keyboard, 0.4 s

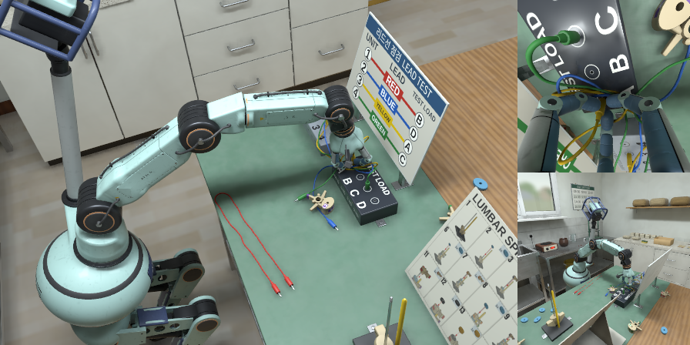R 140 1255 1134, 18 98 11, -84 9 53, 10, tips 0 -14 132, 12 6 140, -8 10 131. Base. Camera 1322, -7 74 66, 100 10 0

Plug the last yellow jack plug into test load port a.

> z13 thumb 0 -4 0 index 4 3 -6 middle -7 0 1
